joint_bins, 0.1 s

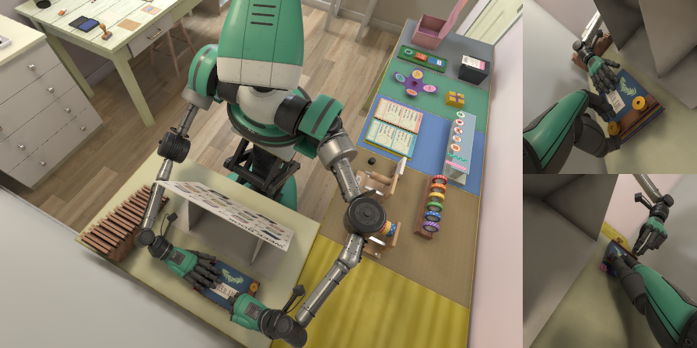R joints 63 3 -44 46 93 -71 -79, 568 85 774, -6 38 -92, -8 92 38, 30, tips 55 104 75, 27 143 97, 4 154 101, -18 145 97, -40 123 85. L joints 98 53 -101 63 140 -68 -96, 594 285 853, 15 -11 -98, 0 99 -11, 32, tips 15 -23 124, 24 -70 125, 6 -70 125, -10 -40 66, -21 -39 60. Torso joints 197. Base. Camera 620 309 1739, -44 -23 -87, -54 84 5

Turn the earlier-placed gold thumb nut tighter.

128 128 128 127 128 128 128 39 128 128 128 128 128 128 128 128 128 129 128 129 128 128 128 128 126 129 126 128 127 128 85 128 128 128 128 128 128 128 128 128 128 128 128 128 128 128 128 128 128 128
